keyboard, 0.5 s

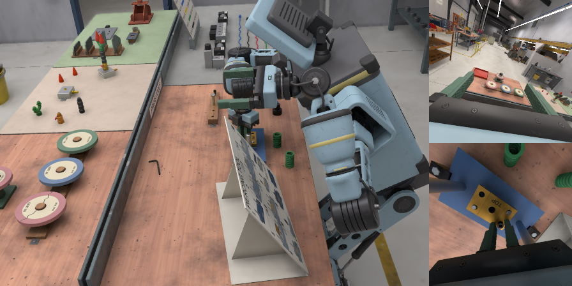R 50 937 1478, 1 100 1, 70 0 -71, 18. L -6 501 1016, -99 7 15, 14 -16 98, 110. Base. Camera 1013, -4 54 84, 100 7 0

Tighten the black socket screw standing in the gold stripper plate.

R> k1 q25 x18
